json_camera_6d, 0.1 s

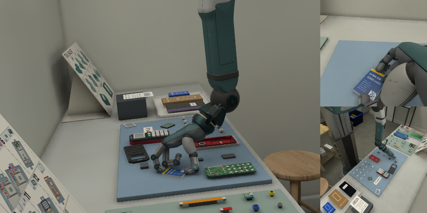R 35 169 1030, -10 94 -33, -95 1 30, 31, tips 19 14 109, 16 77 108, 6 43 69. Camera 1249, -9 -96 -26
{"arm": {"position": [0.035, 0.169, 1.030], "rotation": [-0.289, -0.342, -0.894, -0.952, 0.007, 0.305], "gripper": 0.031, "thumb": [0.019, 0.014, 0.109], "index": [0.016, 0.077, 0.108], "middle": [0.006, 0.043, 0.069]}}

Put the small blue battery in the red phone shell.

{"arm": {"position": [0.036, 0.173, 1.032], "rotation": [-0.238, -0.253, -0.938, -0.971, 0.025, 0.240], "gripper": 0.016, "thumb": [0.017, 0.027, 0.108], "index": [0.018, 0.066, 0.105], "middle": [0.006, 0.043, 0.066]}}
